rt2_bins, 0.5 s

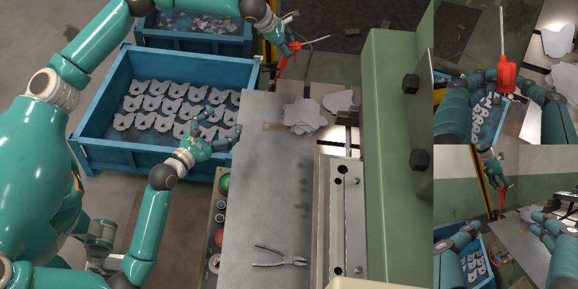R 510 269 1026, 53 85 -7, 85 -53 1, 78, tips 0 -48 145, 12 47 147, -12 47 147. L 672 562 1036, 50 29 -82, 31 -94 -14, 23, tips 0 21 144, 12 -19 146, -12 -19 146. Camera 590 -399 2011, -8 51 -85, 99 14 0

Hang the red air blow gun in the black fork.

0 128 128 128 128 128 128 95 128 128 128 128 128 128 128 128 128 136 146 127 128 128 128 237 128 128 128 128 128 128 128 128 128
